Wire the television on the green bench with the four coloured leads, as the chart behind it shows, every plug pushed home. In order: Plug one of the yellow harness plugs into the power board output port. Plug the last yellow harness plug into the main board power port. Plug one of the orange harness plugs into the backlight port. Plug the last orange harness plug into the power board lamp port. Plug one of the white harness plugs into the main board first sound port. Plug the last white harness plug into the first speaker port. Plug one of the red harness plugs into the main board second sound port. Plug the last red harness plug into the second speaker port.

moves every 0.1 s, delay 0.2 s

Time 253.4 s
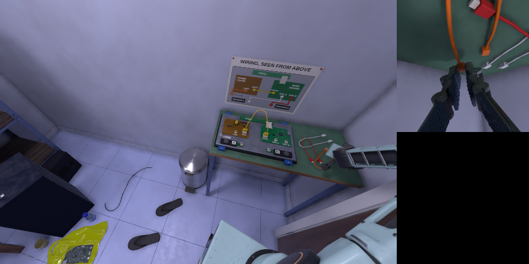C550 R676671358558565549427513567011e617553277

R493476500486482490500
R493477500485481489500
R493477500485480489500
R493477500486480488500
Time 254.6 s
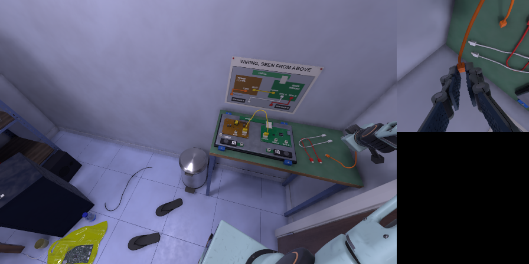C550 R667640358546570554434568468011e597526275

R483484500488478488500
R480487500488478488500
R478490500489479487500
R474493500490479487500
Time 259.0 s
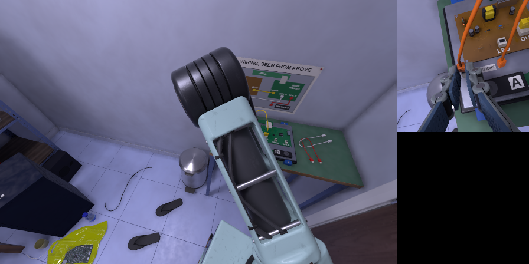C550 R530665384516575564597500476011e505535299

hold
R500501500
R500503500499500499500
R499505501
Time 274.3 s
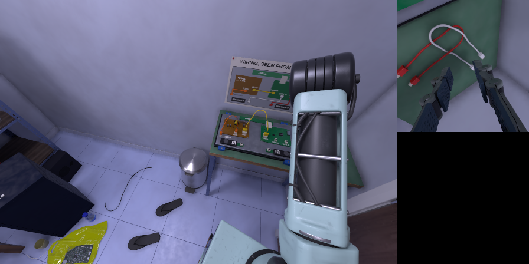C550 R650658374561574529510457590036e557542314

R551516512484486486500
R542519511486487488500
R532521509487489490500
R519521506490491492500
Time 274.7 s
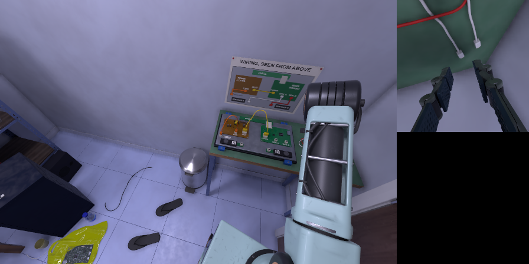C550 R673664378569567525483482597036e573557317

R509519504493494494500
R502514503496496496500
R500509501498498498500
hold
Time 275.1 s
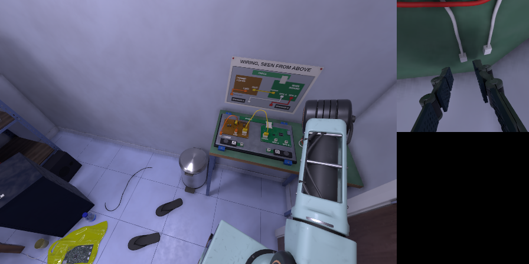C550 R680673380574563524471499596036e579570318

hold
hold
hold
R501501501500500500485
R502502502500501500500
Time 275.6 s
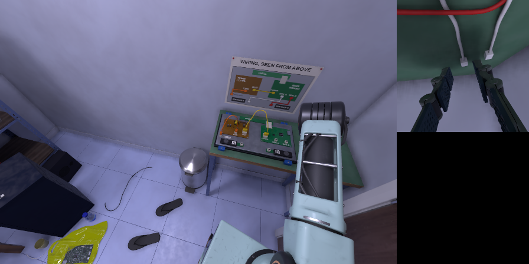C550 R680674381574563524469500595036e578573319

R503502503500503500500
R503502503500503500500
R503502503500503501500
R503502503500503501500
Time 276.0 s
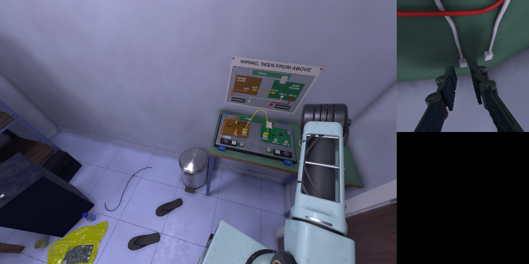C550 R681675381575563522471500596021e580574318

R503502503500503500500
R503502503500503500500
R503502503500503501500
R503503502
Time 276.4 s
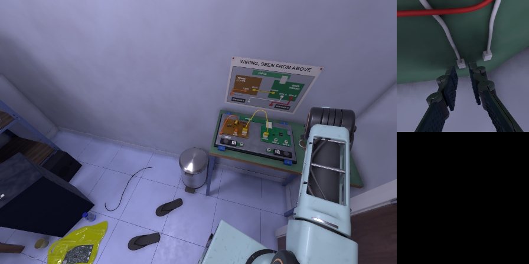C550 R682676382575563519476500597021e584577317

R502504501
R502503501
R502503501
R502504501
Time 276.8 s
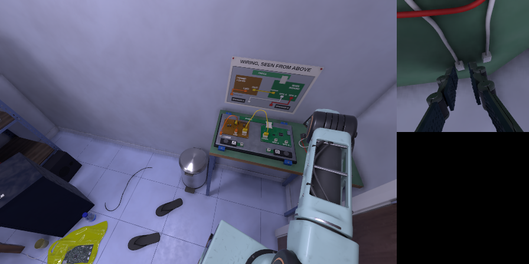C550 R683677383575564516479500598021e587580316

R501504501
R499500500
hold
hold
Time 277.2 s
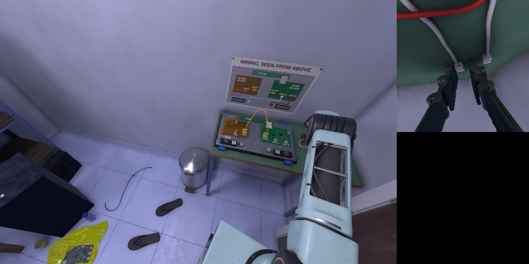C550 R684678384575564516479500598021e588581316

hold
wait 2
R500500500500500500479
hold
hold
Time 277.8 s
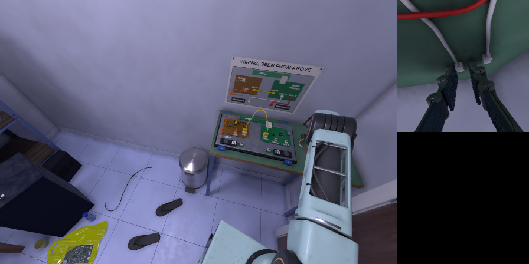C550 R684678383575564516479500598021e587581316

hold
hold
hold
hold
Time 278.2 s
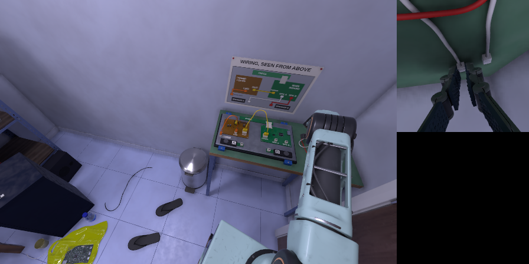C550 R684678383575564516479500598011e587581316

hold
R500498500
R500496500501501500500
R498491500502502501500
R497486499504503502500
R495479498506504503500
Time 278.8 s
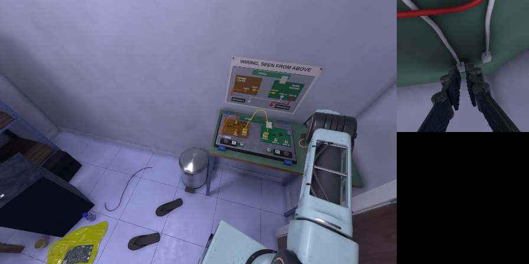C550 R684677383575564516479499598011e587580316

R492474497508506504500
R489467496511508505500
R487462495514510506500
R484458495516511508500
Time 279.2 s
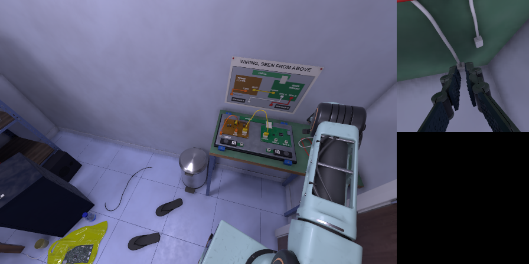C550 R681669383573566518485490598011e585570316

R482456494517513509500
R481456493518514510500
R479455493519514510500
R481457493518514511500
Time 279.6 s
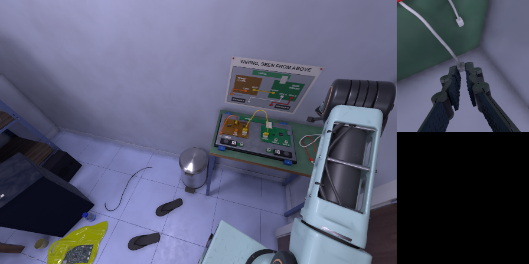C550 R675651380569568522503466594011e579550311

R483458494518515512500
R485460494518516512500
R486462494518516512500
R487464494518516513500
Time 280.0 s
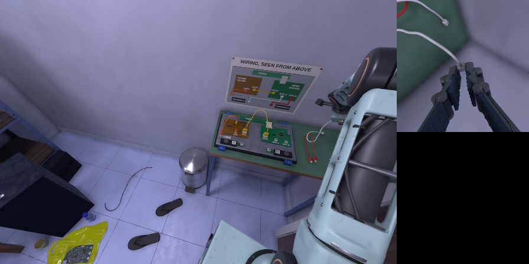C550 R667631377564572528530443577011e575532301

R489466494518516513500
R491467495518517514500
R491468495518517514500
R491469494518517515500
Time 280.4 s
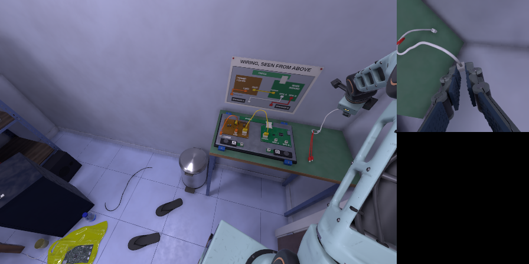C550 R661615374557574534557434548011e574520289

R491469494517517515500
R492469494516517515500
R491469495516517516500
R491469494516517516500
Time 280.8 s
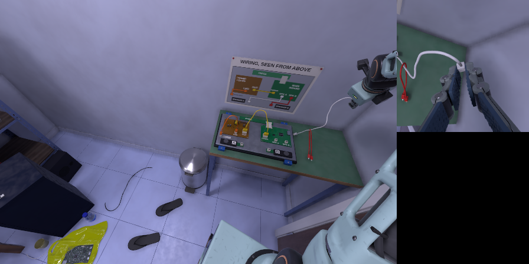C550 R657602372551576540579441513011e573513278

R492469494515517516500
R492471495514516516500
R492472495513515516500
R493475495512514514500
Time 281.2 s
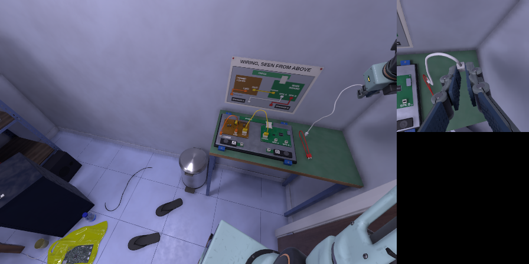C550 R653588369543577547590463478011e571508269

R494478496510512512500
R496483497507509510500
R497487498506507508500
R498492498504505506500
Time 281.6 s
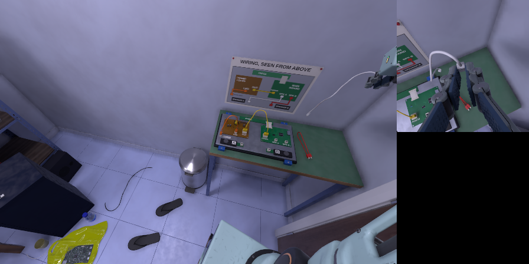C550 R650577367537577552588489454011e569505263

R498495499502503503500
hold
hold
hold
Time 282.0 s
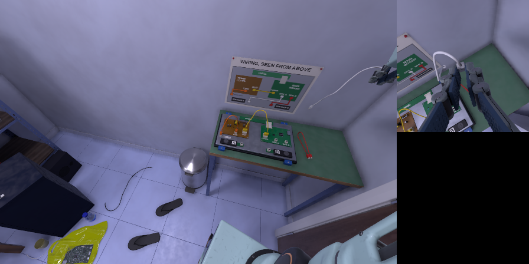C550 R648572366534577554584500446011e568504262

hold
hold
hold
hold
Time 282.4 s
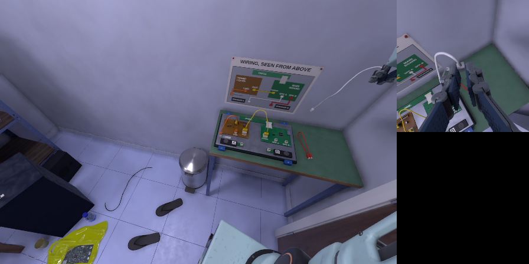C550 R648572367535577554584500446011e568504262

hold
hold
hold
hold
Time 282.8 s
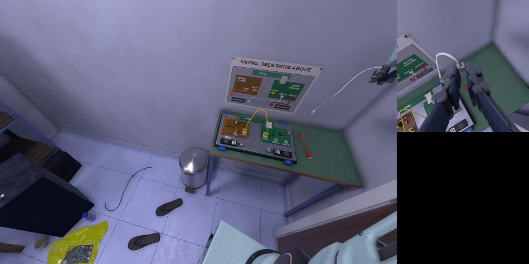C550 R648572367535577554584500446011e568504262

hold
hold
hold
hold
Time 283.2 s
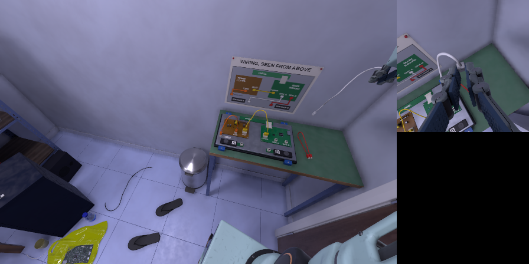C550 R648572367535577554584500446011e568504262

hold
hold
hold
hold
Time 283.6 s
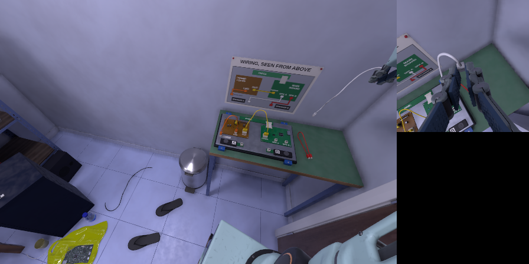C550 R648572367535577554584500446011e568504262

hold
hold
hold
hold
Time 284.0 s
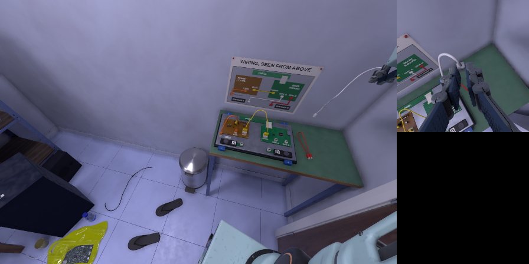C550 R648572367535577554584500446011e568504262

hold
hold
hold
hold
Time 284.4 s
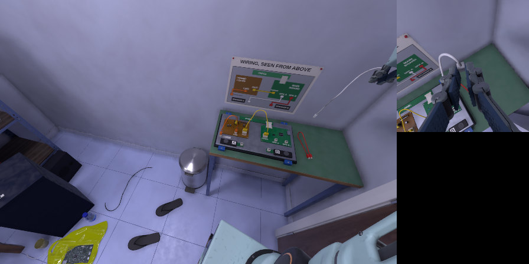C550 R648572367535577554584500446011e568504262

hold
hold
hold
hold
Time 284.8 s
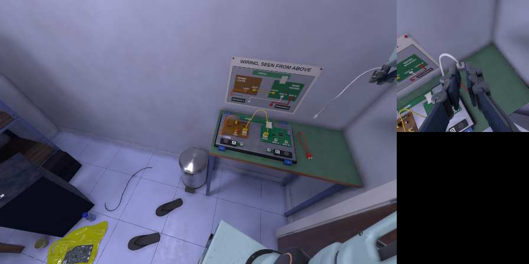C550 R648572367535577554584500446011e568504262

hold
hold
hold
hold
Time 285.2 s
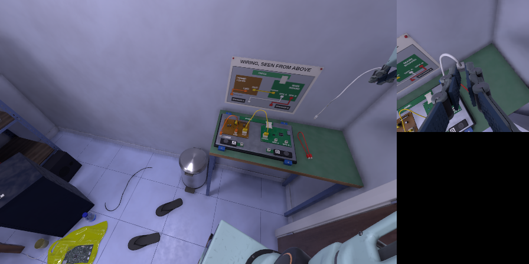C550 R648572367535577554584500446011e568504262

hold
hold
hold
hold
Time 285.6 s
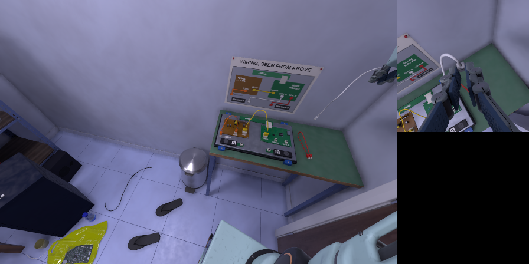C550 R648572367535577554584500446011e568504262

hold
hold
hold
hold
